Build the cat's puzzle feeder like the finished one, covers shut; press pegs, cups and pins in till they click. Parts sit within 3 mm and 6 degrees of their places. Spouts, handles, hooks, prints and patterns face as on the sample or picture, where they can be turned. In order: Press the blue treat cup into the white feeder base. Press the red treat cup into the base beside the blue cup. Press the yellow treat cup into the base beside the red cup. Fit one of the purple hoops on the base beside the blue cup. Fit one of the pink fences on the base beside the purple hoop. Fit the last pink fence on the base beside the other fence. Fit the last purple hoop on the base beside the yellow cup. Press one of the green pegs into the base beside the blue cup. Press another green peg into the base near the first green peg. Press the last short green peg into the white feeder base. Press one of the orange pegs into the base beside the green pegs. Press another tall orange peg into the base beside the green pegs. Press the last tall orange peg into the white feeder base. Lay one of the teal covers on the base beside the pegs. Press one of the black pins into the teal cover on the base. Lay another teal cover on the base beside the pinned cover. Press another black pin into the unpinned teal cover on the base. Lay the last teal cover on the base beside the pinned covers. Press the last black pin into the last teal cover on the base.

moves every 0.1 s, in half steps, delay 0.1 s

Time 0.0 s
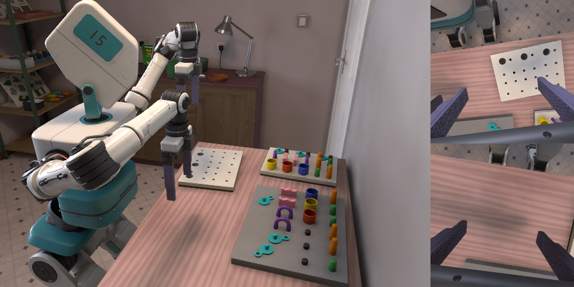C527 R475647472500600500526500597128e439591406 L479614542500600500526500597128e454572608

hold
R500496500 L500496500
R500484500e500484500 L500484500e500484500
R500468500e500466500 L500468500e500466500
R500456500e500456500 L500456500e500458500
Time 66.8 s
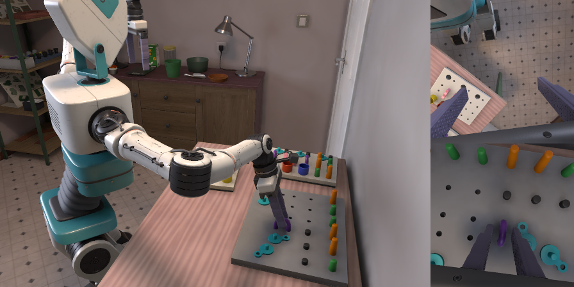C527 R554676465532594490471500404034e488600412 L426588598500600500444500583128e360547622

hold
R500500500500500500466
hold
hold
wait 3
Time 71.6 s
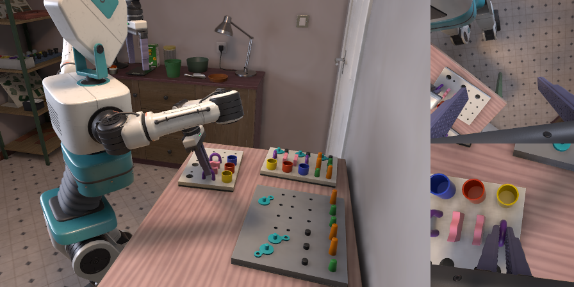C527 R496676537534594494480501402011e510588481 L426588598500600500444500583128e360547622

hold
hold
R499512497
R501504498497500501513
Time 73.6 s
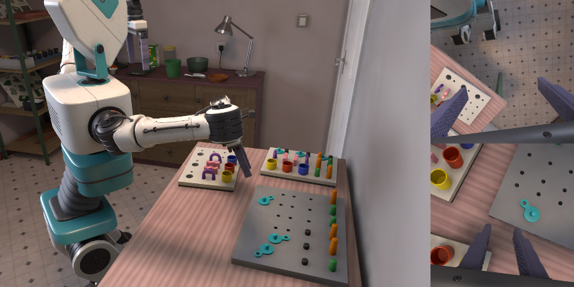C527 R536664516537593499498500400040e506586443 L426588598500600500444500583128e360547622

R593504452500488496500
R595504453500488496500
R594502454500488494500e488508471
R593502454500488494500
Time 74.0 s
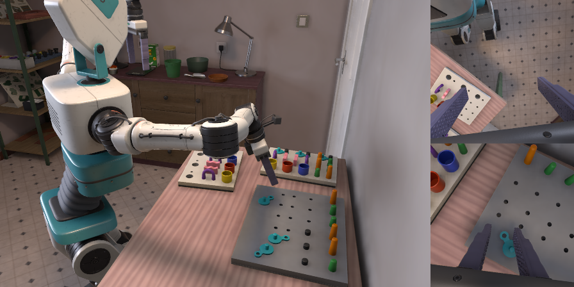C527 R555665507539592502506500400040e504590436 L426588598500600500444500583128e360547622

R593502452500488496500
R593504452502488496500
R594502454502488494500
R593502454500488494500
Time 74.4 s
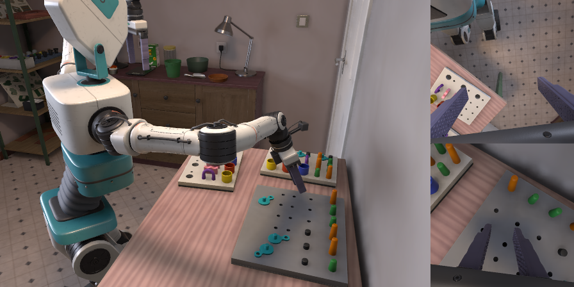C527 R578666495542591507516501401040e503593433 L426588598500600500444500583128e360547622

R593502454500488496500
R587502458500490496500
R568502467500492496500
R546502478502494496500e507502516
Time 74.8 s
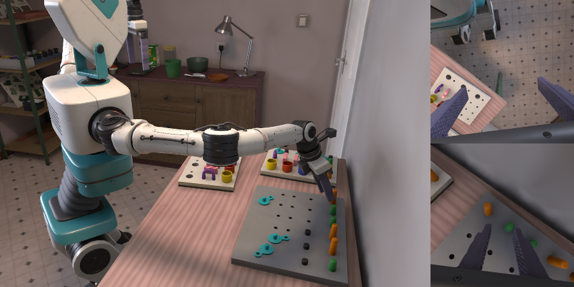C527 R595667486543590510523500403040e505595436 L426588598500600500444500583128e360547622

R523502490
hold
hold
R500498500
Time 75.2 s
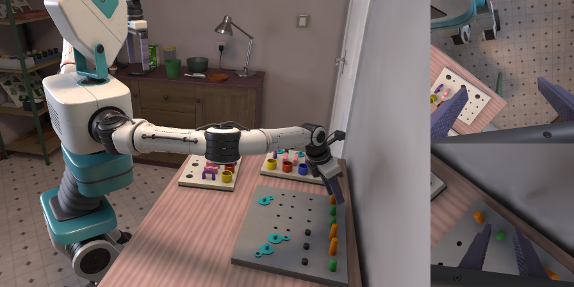C527 R600667484544589512525500403040e506595438 L426588598500600500444500583128e360547622

R500502500
R500518500
R500538500
R502548501
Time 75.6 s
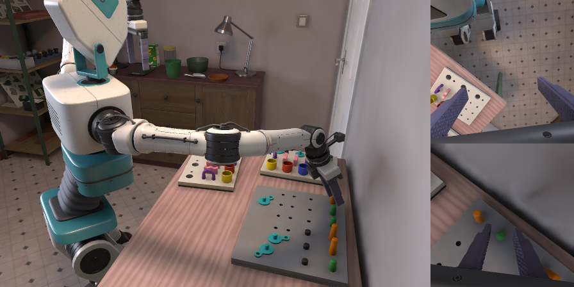C527 R600670484544589512525500403040e506596438 L426588598500600500444500583128e360547622

R499552502
R499542502
R500530500
R500514500
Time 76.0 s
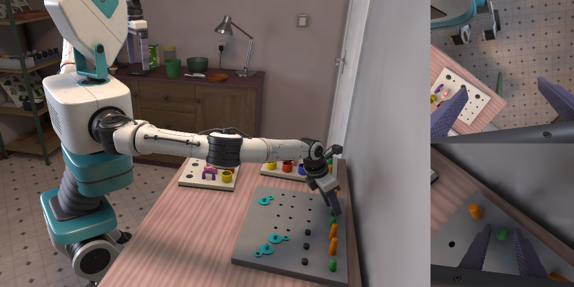C527 R600679484544589511525500403040e507600440 L426588598500600500444500583128e360547622

hold
hold
R500500500500500500460
hold
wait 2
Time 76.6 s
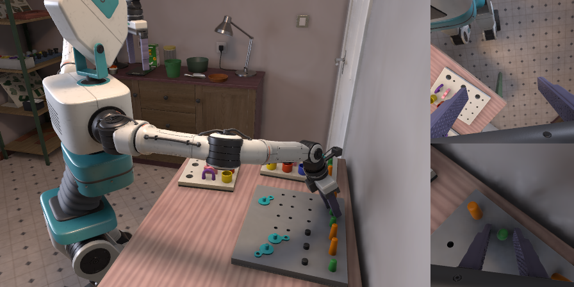C527 R600681484544589512525500403040e507600440 L426588598500600500444500583128e360547622

hold
hold
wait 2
R500480500
R498454499
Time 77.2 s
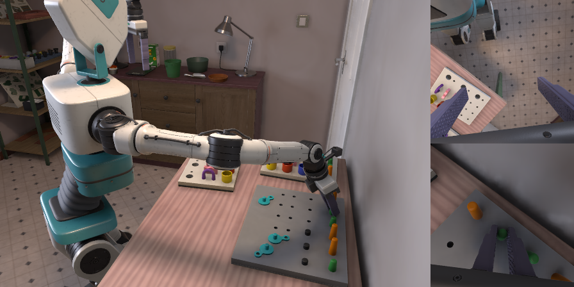C527 R600681484544589512525500403018e507601440 L426588598500600500444500583128e360547622

R497426501
R494410508500498500500
R474422532499494502500
R452448560499490502500e492472493
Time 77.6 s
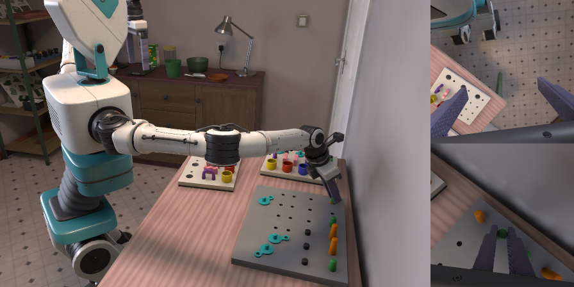C527 R598664486544589512526501403018e505594437 L426588598500600500444500583128e360547622

R438474576498488499500e493476495
R434492583500486500500
R433500585500486500500
R430502586502486501500
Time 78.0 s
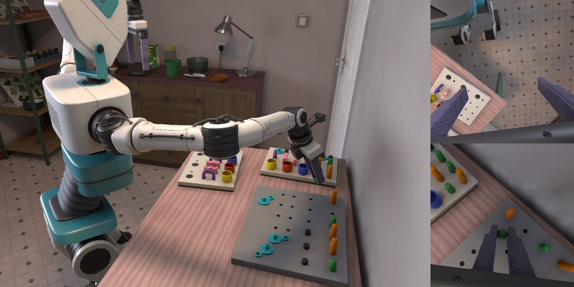C527 R586659500543589515534500406018e505591437 L426588598500600500444500583128e360547622

R430500586501486503500
R430500586499486502500e509486530
R432502587500486500500e510484534
R432500587502486501500e510486539
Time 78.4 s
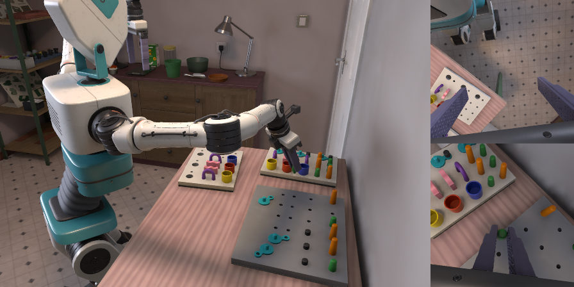C527 R569659522541589520544500410018e507588444 L426588598500600500444500583128e360547622

R431500584501486503500
R431500584500486500500
R430502586500486500500
R430500586500486500500
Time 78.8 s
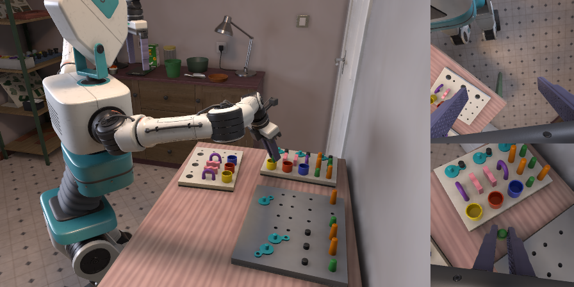C527 R556659538539589524552500415018e509586451 L426588598500600500444500583128e360547622

R431500584502486501500e505486562
R431500584502486501500
R433498585500486500500
R432500587500486500500
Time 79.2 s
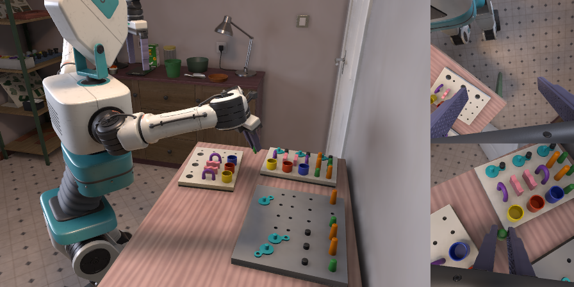C527 R540659557536589528561500421018e510584465 L426588598500600500444500583128e360547622

R431510584502486501500
R437522576502486501500e493504571
R457550552
R479576526500496500500
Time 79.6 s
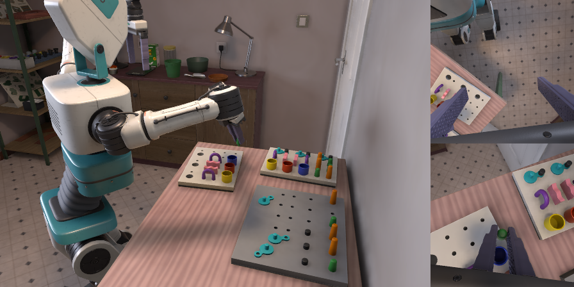C527 R526661576533589531569500428018e509584481 L426588598500600500444500583128e360547622

R494570510
R499548502
R500524500
hold
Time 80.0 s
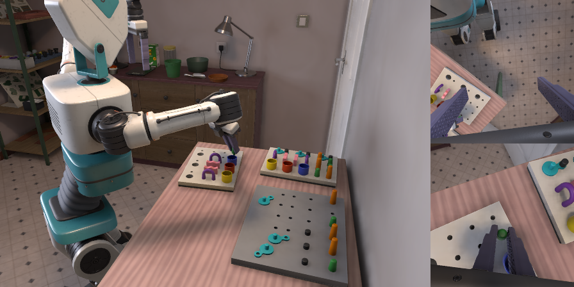C527 R523675579532589532570500429018e509591487 L426588598500600500444500583128e360547622

hold
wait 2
R502506496
R503512497
R503516499
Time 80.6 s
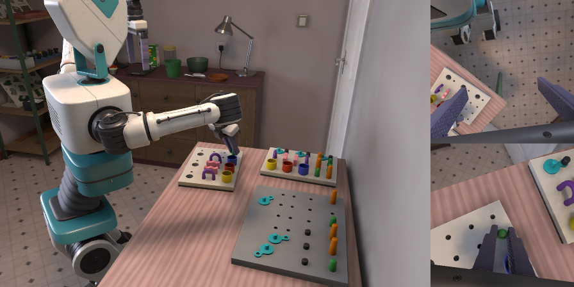C527 R523676579532589532570500429018e509592487 L426588598500600500444500583128e360547622

R501516498
hold
hold
R501504498
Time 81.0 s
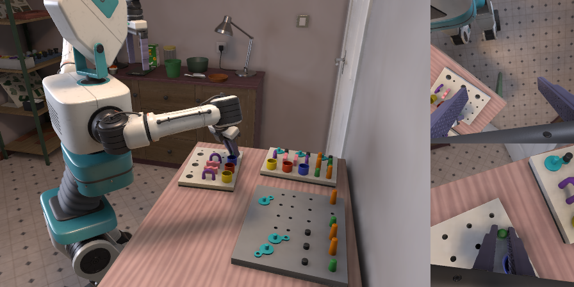C527 R523679579532589532570500429018e510593487 L426588598500600500444500583128e360547622

hold
R501506498
R500516496497500501500
R500530494495502502500
R499542491494502504500
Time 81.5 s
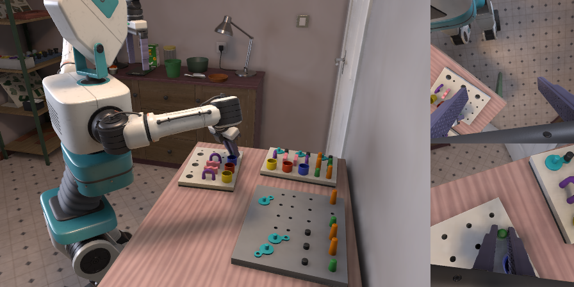C527 R523680579532589532570500429018e510594487 L426588598500600500444500583128e360547622

R498546488491500505500
R499550487491500505500
hold
hold
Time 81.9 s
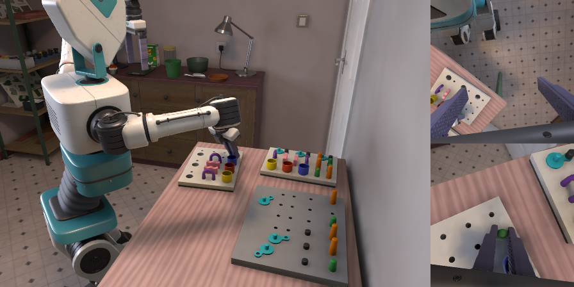C527 R523681579532589532570501429018e510595487 L425588597500600500444500583128e360546622

hold
R497556486
R498560484491502507500
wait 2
R499528491495500502500e498498506
R501502498498500499500
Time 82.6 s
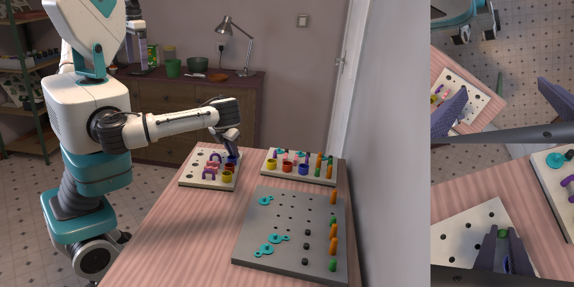C527 R523681579532589532570501429018e509594487 L425588597500600500444500583128e360547622

R500496500
R500494500500500500500
hold
hold
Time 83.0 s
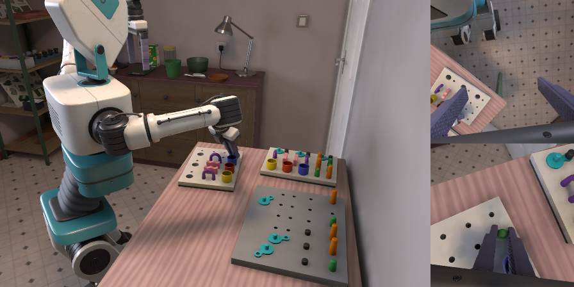C527 R523681579532589532570500429018e509593487 L426588598500600500444500583128e360547622

R501494498501500498513
hold
hold
hold
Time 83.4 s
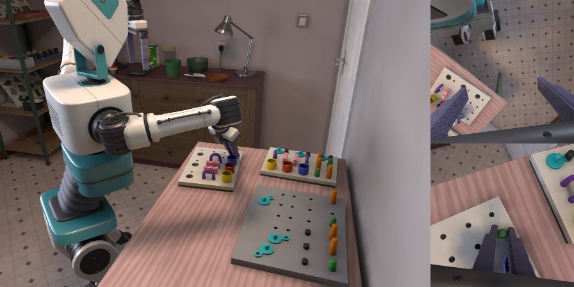C527 R523680579532589532570500429031e509593487 L426588598500600500444500583128e360547622

R499496502
R499480502
R501456498
R507430488
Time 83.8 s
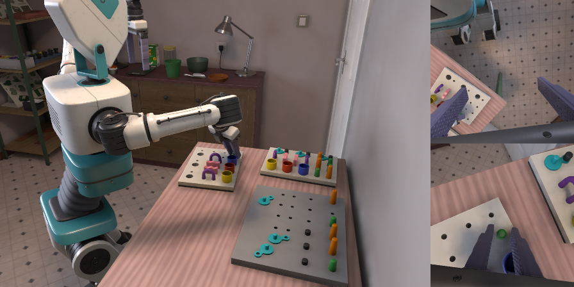C527 R523678579533589532570500429031e509592487 L426588598500600500444500583128e360547622

R517420475499502502500
R537444446
R552478420498504499509e507488421
R559498410e504496415
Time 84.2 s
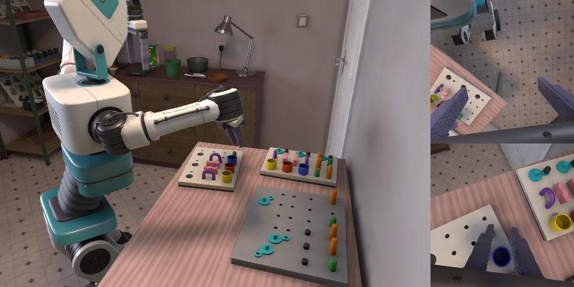C527 R527664572532589532570500428031e510586478 L426588598500600500444500583128e360547622

R560504408500504500500e501504414
R561504408500506500500
R561504408
R560504408499504502500
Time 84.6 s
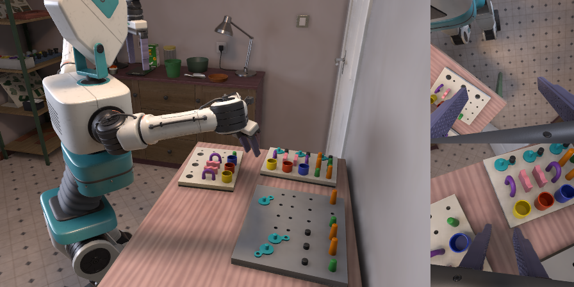C527 R542664549534589531567500425040e509587454 L426588598500600500444500583128e360547622

R560504408500504500500
R561506408498504499500e481508436
R561506408498506499500
R561502410500506500500
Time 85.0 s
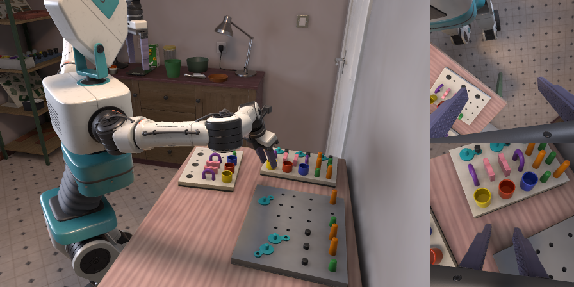C527 R554664531534589530565500424040e506589442 L426588598500600500444500583128e360547622

R560504408500504500500
R560504408500504500500
R561504408498504499500
R561504408498506499500
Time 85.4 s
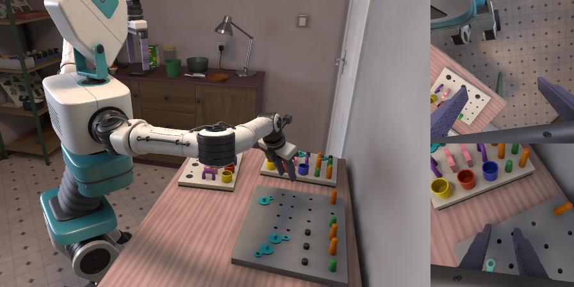C527 R569665508536589529562501422040e501594428 L426588598500600500444500583128e360547622

R560504408e486504477
R560504408500504500500
R561502408500504500500
R561504410498506499500
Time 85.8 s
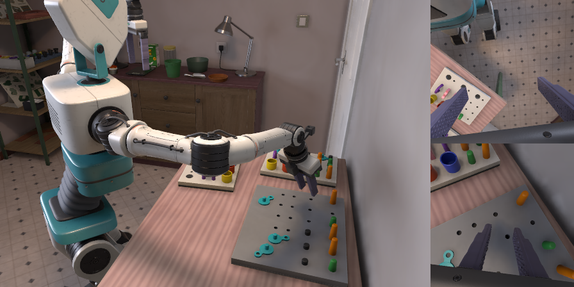C527 R581666490536589528560501420040e499595425 L426588598500600500444500583128e360547622

R556504415
R543502431
R531502452500502500500
R518500477
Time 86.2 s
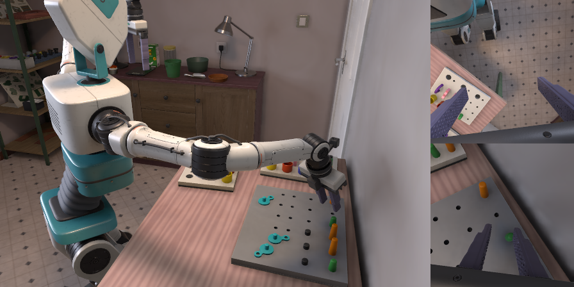C527 R593667472537589526558500418040e499597425 L426588598500600500444500583128e360547622

hold
hold
hold
R500520500
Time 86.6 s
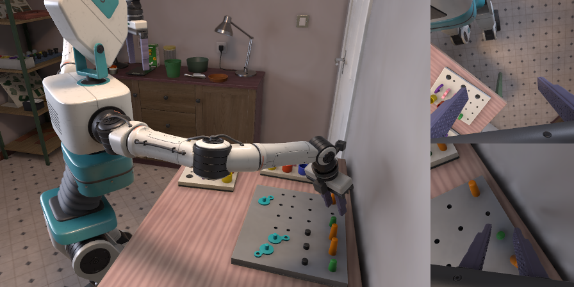C527 R595667469537589526557501418040e500598426 L426588598500600500444500583128e360547622

R499540502
R499552502
R502552501
R500542500
